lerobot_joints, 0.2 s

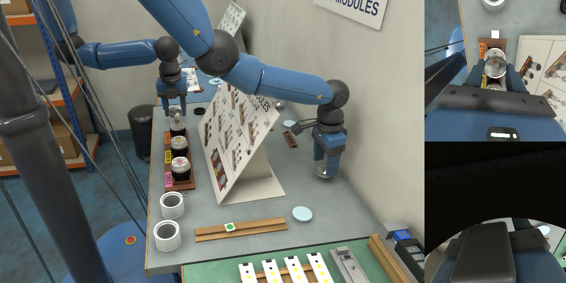R joints 27 29 43 0 -68 -1, 544 -451 49, 8 -3 -100, -43 -90 0, 64. L joints -47 -5 103 -7 -99 -80, 315 0 118, 7 10 -99, 80 -60 0, 48. Torso joints 835. Base. Camera -117 -830 605, 48 68 -56, 80 -59 -4
{"right_j1.pos": 27.0, "right_j2.pos": 29.4, "right_j3.pos": 43.3, "right_j4.pos": 0.3, "right_j5.pos": -67.9, "right_j6.pos": -1.5, "right_grip.pos": 68, "left_j1.pos": -47.2, "left_j2.pos": -5.2, "left_j3.pos": 102.7, "left_j4.pos": -6.8, "left_j5.pos": -98.9, "left_j6.pos": -80.5, "left_grip.pos": 51, "t1.pos": 835.1, "forward.pos": 0.0, "left.pos": 0.0, "turn_left.pos": 0.0}

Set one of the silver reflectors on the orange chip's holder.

{"right_j1.pos": 26.9, "right_j2.pos": 29.4, "right_j3.pos": 43.2, "right_j4.pos": 0.3, "right_j5.pos": -67.9, "right_j6.pos": -1.5, "right_grip.pos": 68, "left_j1.pos": -46.8, "left_j2.pos": -5.2, "left_j3.pos": 101.1, "left_j4.pos": -6.8, "left_j5.pos": -97.2, "left_j6.pos": -80.7, "left_grip.pos": 47, "t1.pos": 835.1, "forward.pos": 0.0, "left.pos": 0.1, "turn_left.pos": 0.0}
